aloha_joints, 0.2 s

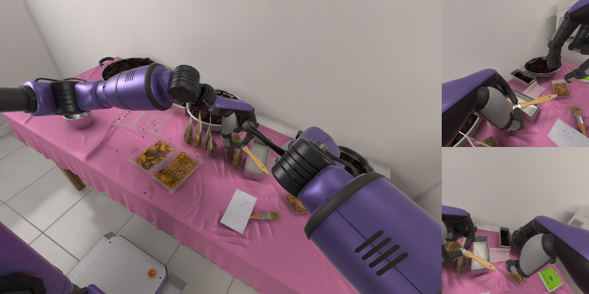R joints 119 80 -117 138 40 -67 99, 682 -463 248, 30 18 -94, 89 -41 21, 44, tips 26 47 218, 41 117 220, 10 117 219, -18 70 115, -38 69 104. L joints 65 0 -64 88 36 -70 60, 745 -286 162, -7 -38 -92, -92 37 -8, 5, tips 29 -58 196, 31 -99 199, 11 -79 109, -18 -76 98, -39 -74 89. Torso joints 412. Camera 169 -429 779, 62 25 -74, 47 -87 10
[1.137, 0.000, -1.125, 1.544, 0.621, -1.217, 1.045, 0.03, 0.029, -0.058, 0.196, 0.031, -0.099, 0.199, 0.011, -0.079, 0.109, -0.018, -0.076, 0.098, -0.039, -0.074, 0.089, 2.074, 1.402, -2.046, 2.412, 0.697, -1.173, 1.727, 0.26, 0.026, 0.047, 0.218, 0.041, 0.117, 0.220, 0.010, 0.117, 0.219, -0.018, 0.070, 0.115, -0.038, 0.069, 0.104, 0.412]

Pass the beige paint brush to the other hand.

[1.138, -0.016, -1.124, 1.535, 0.569, -1.213, 1.079, 0.00, 0.031, -0.069, 0.192, 0.033, -0.089, 0.194, 0.012, -0.079, 0.109, -0.018, -0.076, 0.098, -0.038, -0.073, 0.089, 2.057, 1.333, -2.041, 2.413, 0.686, -1.228, 1.763, 0.26, 0.026, 0.047, 0.218, 0.041, 0.117, 0.220, 0.010, 0.117, 0.219, -0.017, 0.070, 0.115, -0.037, 0.068, 0.104, 0.412]
